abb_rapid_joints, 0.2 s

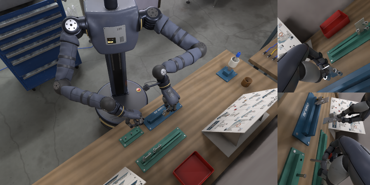R joints 54 22 -58 88 69 -53 -60, 603 27 94, 53 16 -84, -16 98 8, 0, tips 18 36 106, 19 53 108, 6 44 68, -10 41 60, -22 40 55. L joints 69 46 -73 115 36 -97 87, 552 209 137, 6 3 -100, -90 -43 -7, 0, tips 14 -41 124, 23 -53 126, 6 -54 125, -10 -42 56, -22 -42 51. Torso joints 691. Camera 1023 -75 1051, -55 14 -82, 22 98 1
T_ROB_R: MoveAbsJ [54.1,22.3,-57.6,88.0,68.9,-52.8,-60.3], vmax, fine, tool0;
T_ROB_R: g_MoveTo 0.0;
T_ROB_R: Set_thumb [17.7,36.1,105.6];
T_ROB_R: Set_index [18.9,53.2,107.6];
T_ROB_R: Set_middle [6.4,43.8,68.3];
T_ROB_R: Set_ring [-9.7,41.3,60.5];
T_ROB_R: Set_little [-21.6,40.4,55.2];
T_ROB_L: MoveAbsJ [69.0,45.7,-73.5,115.5,36.0,-96.9,87.2], vmax, fine, tool0;
T_ROB_L: g_MoveTo 0.0;
T_ROB_L: Set_thumb [14.4,-41.2,124.2];
T_ROB_L: Set_index [23.4,-53.5,125.6];
T_ROB_L: Set_middle [6.1,-54.3,124.9];
T_ROB_L: Set_ring [-10.3,-41.7,56.4];
T_ROB_L: Set_little [-22.0,-42.2,51.2];
Set_torso [691.1];

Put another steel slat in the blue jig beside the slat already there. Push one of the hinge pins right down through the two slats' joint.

T_ROB_R: MoveAbsJ [54.6,22.3,-57.4,88.2,69.2,-53.4,-60.0], vmax, fine, tool0;
T_ROB_R: g_MoveTo 0.1;
T_ROB_R: Set_thumb [17.6,37.4,105.0];
T_ROB_R: Set_index [18.9,52.2,106.9];
T_ROB_R: Set_middle [6.3,43.8,68.3];
T_ROB_R: Set_ring [-9.7,41.4,60.2];
T_ROB_R: Set_little [-21.3,40.4,55.2];
T_ROB_L: MoveAbsJ [67.4,49.8,-73.4,123.3,36.4,-99.5,90.1], vmax, fine, tool0;
T_ROB_L: Set_thumb [17.6,-63.1,114.9];
T_ROB_L: Set_index [20.8,-41.8,120.8];
T_ROB_L: Set_middle [5.4,-45.2,120.4];
T_ROB_L: Set_ring [-10.2,-43.6,55.5];
T_ROB_L: Set_little [-21.3,-41.5,51.6];
Set_torso [692.1];
